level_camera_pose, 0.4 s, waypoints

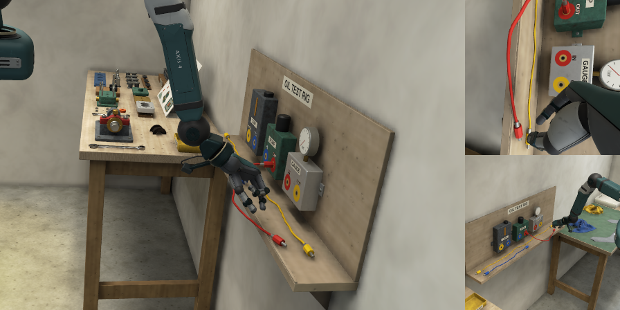R 127 507 1134, 46 72 -51, 74 1 68, 7, tips 16 31 124, 16 62 125, 7 43 74. Base. Camera 584, 4 32 95, 99 -13 0
R532627533546572449574501568007t500500500i500500500m500500500 B500500500

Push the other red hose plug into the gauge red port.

R541634530554563444570504572007i499499500
